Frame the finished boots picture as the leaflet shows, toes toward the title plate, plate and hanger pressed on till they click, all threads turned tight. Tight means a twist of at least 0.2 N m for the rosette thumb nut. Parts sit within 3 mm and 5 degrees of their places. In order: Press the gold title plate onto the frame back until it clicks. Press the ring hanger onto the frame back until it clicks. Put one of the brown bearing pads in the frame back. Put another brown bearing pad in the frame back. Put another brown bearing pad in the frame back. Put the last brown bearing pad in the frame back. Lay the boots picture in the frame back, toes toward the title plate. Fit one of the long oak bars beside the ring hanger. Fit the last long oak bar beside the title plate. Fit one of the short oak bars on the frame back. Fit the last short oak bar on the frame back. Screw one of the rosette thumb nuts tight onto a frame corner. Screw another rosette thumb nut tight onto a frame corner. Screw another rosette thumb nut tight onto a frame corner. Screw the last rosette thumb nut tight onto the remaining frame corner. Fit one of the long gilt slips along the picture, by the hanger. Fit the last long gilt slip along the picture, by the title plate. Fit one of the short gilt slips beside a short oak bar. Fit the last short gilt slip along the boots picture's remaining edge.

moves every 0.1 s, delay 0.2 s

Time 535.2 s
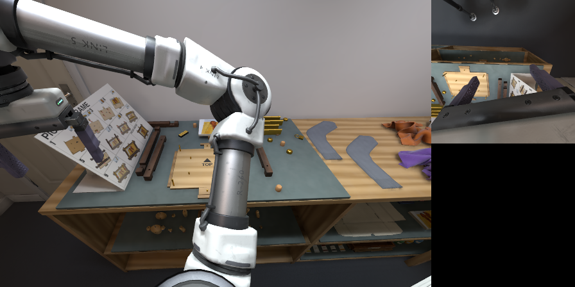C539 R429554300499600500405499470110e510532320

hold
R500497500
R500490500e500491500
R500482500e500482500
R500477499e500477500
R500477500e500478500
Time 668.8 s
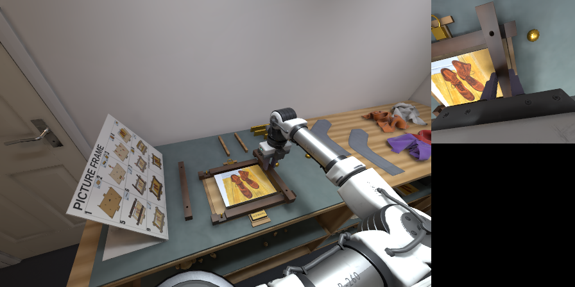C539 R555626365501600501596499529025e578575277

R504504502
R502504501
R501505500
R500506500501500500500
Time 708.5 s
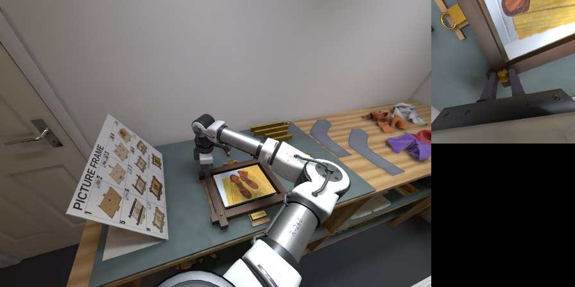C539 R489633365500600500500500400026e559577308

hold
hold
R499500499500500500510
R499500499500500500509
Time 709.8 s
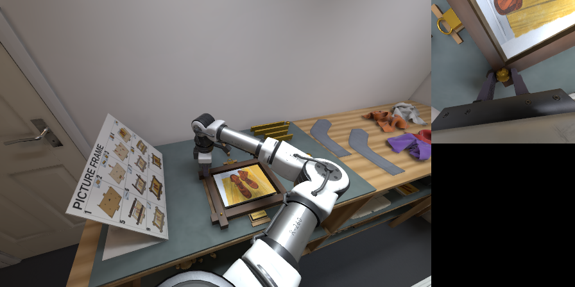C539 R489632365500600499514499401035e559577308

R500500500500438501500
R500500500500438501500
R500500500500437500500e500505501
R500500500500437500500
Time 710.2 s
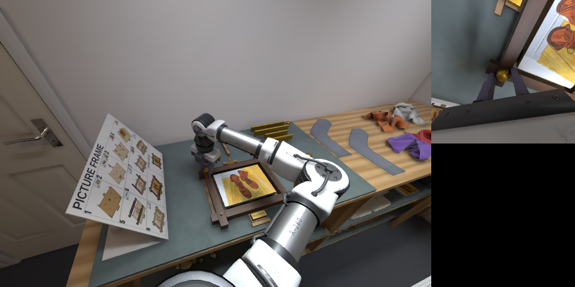C539 R489632365500600499580500440035e559578308

R500500500500438501500
R500501500500438501500
R500500500500438501500e500503500
R500500500500437500500
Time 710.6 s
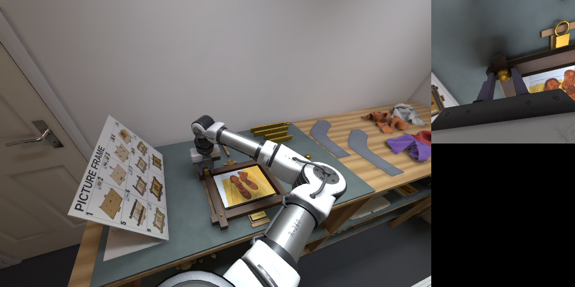C539 R489634365500600500593500536035e559580308

R500500500500437500500
R500499500500438500500
R500500500499438501500e500504500
R500500500499438501500
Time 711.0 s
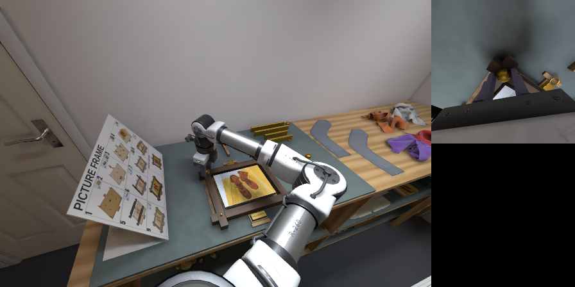C539 R489633365500600500530500595035e559580308

R500500500500437500500
R500500500500437500500
R500500500500438500500
R500500500499438501500e501504499
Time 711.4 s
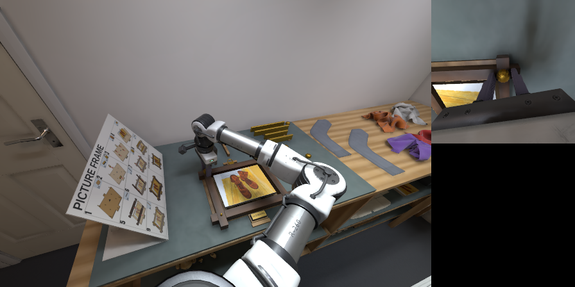C539 R489633365500600500444500583035e559580308

R500500500499437501500
R500500500500437501500
R500500500500438500500
R500500500500439500465
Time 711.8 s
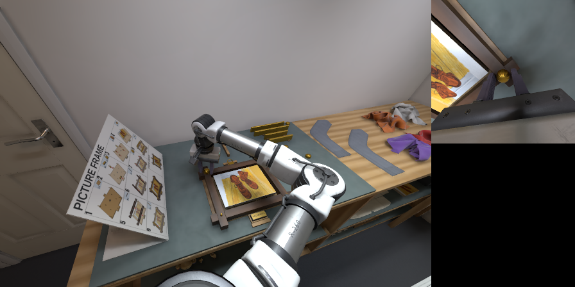C539 R489633365500600499400500508035e559582308

R500500500500458500500
R500500500500482500500
R500500500500496500500
hold
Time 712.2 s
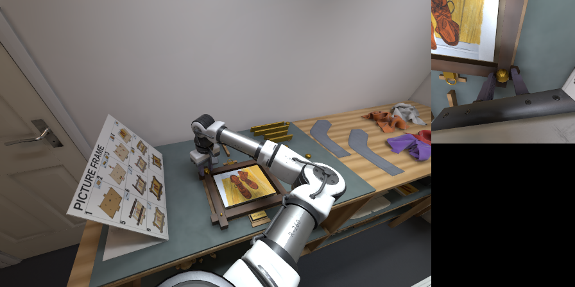C539 R489633365500600500425500434035e559581308

hold
R499500500500502500500
R499500500500521500500e500504500
R499500500500544500500
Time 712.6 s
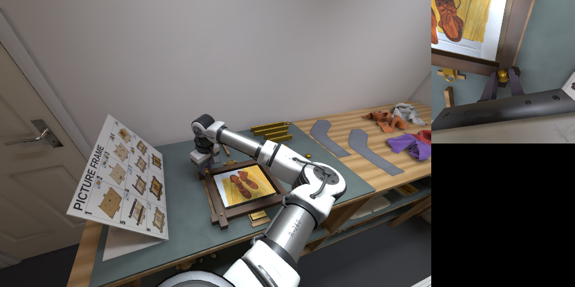C539 R489633365500600500427500432024e559581308

R499500500500559500500
R499500500500563500500
R499500500500563499500
R499500500500563499500
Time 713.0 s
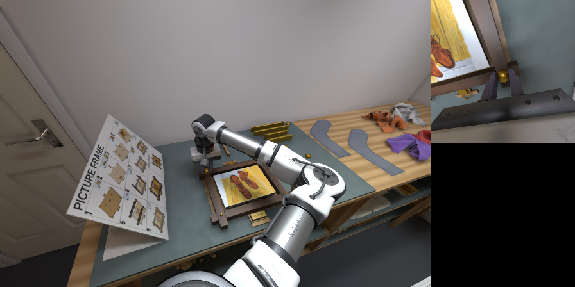C539 R489633365500600499401500488024e559581308

R499500500500563499500e501500500
R500500500500563499500
R500500500500562499500
R500500500500562499500e500499501
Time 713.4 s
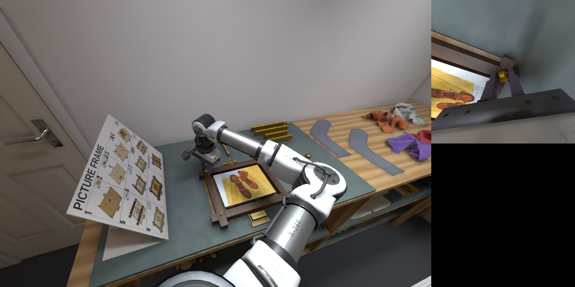C539 R489633365499600500429500570024e559580308

R500500500500563499500
R500500499500563499500
R500500499500562499500
R500500499499562499500e499500502
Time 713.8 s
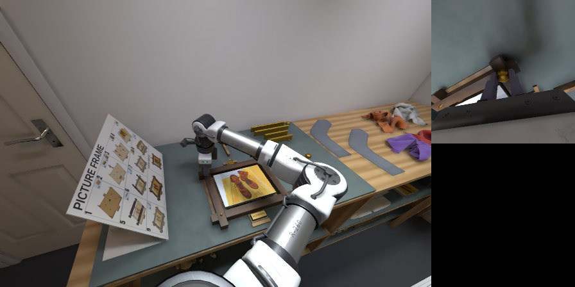C539 R489633365499600500511500599024e559580308

R500500499499563499500
R500500499499563499500
R500500499499563499500
R500500499499562499500
